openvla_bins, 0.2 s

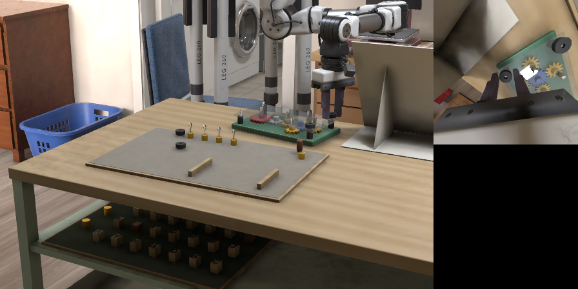R 306 -83 1921, 1 95 31, -84 18 -51, 31. Base. Camera 604, -1 -95 -32

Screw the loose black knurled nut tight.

128 128 128 127 55 103 72 128 128 128
